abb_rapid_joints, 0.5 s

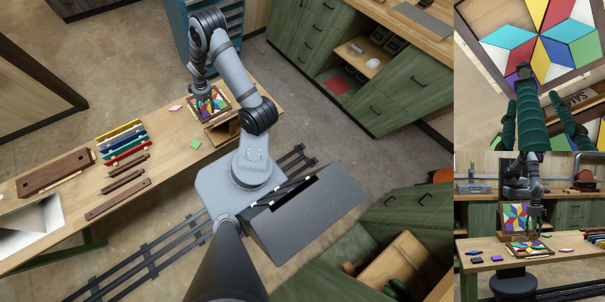R joints 40 -47 52 106 -6 26 -15, 545 -50 59, 0 0 -100, 26 -96 0, 72. Torso joints 812. Base. Camera -13 145 839, 31 -19 -93, -52 -85 0
MoveAbsJ [39.6,-46.8,52.3,105.6,-5.7,25.8,-15.3], vmax, fine, tool0;
g_MoveTo 71.9;
Set_torso [812.0];
Set_base [0.0,0.0,0.0];

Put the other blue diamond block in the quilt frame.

MoveAbsJ [39.4,-46.7,52.3,105.6,-6.5,25.9,-14.1], vmax, fine, tool0;
Set_base [2.1,-110.9,0.0];
